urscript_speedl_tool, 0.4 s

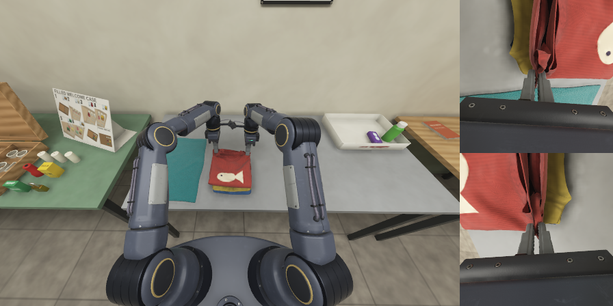R 93 619 522, -5 96 -26, 4 26 96, 7. L -72 618 537, 5 96 -27, -4 -27 -96, 4. Base. Head 0 50. Camera 710, 0 77 64, 100 0 0

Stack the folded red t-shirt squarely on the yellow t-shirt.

speedl(in_tool([-0.001, 0.030, 0.035, 0.07, 0.01, -0.01]), a=5) # right
rq_move(237) # right
speedl(in_tool([-0.003, -0.023, 0.039, -0.06, 0.00, 0.00]), a=5) # left
rq_move(252) # left
set_base([0.000, 0.000, 0.000])
set_head([0.00, 0.00])
